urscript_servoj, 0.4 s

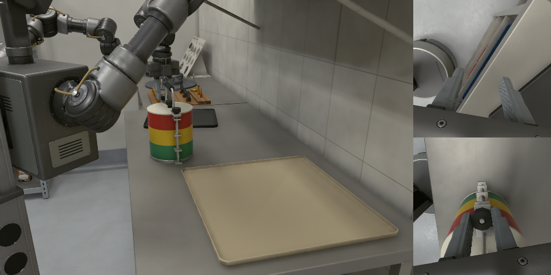R joints 138 17 -117 110 -63 39 -63, 463 -132 192, 0 0 -100, 90 -44 0, 26. L joints 123 25 -123 87 -73 30 34, 580 261 122, 1 0 -100, 91 -41 1, 49. Torso joints 634. Base. Camera -453 -963 484, 77 54 -35, 57 -82 0
servoj([2.4033, 0.2911, -2.0489, 1.9180, -1.0991, 0.6761, -1.0954]) # right
rq_move(195) # right
servoj([2.1475, 0.4361, -2.1526, 1.5206, -1.2801, 0.5263, 0.5858]) # left
rq_move(142) # left
set_torso([0.634])
set_base([0.000, 0.000, 0.0000])

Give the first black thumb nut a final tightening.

servoj([2.4006, 0.2925, -2.0422, 1.9153, -1.1078, 0.6769, -1.0180]) # right
rq_move(255) # right
set_base([0.000, 0.000, 0.0002])
